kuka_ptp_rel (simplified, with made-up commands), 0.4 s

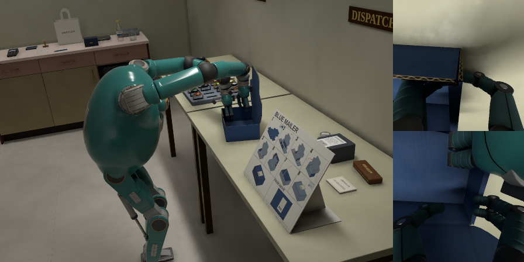R joints 121 19 -106 50 125 -69 -46, 587 60 76, 3 12 -99, -6 99 12, 46, tips 0 -32 129, 12 31 130, -12 31 130. L joints 90 49 -72 96 82 -81 -31, 516 103 14, 8 -6 -100, 12 99 -5, 6, tips 0 11 127, 12 -13 131, -12 -13 131. Torso joints 446. Base. Camera 137 -1888 879, 9 91 -41, 99 -13 -9

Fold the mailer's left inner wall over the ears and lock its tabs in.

R: PTP_REL {A1 0.05, A2 0.08, A3 -0.02, A4 0.38, A5 -0.05, A6 0.14, A7 0.25}
R: GRIP(48.7)
R: SET_middle({middle_x 0.0, middle_y 0.7, middle_z 1.5})
L: PTP_REL {A1 -0.04, A2 0.07, A3 0.00, A4 0.11, A5 0.00, A6 0.02, A7 0.04}
L: GRIP(28.9)
L: SET_thumb({thumb_x 0.0, thumb_y 13.3, thumb_z 2.7})
L: SET_index({index_x 0.0, index_y -9.3, index_z 0.2})
L: SET_middle({middle_x 0.0, middle_y -9.3, middle_z 0.2})
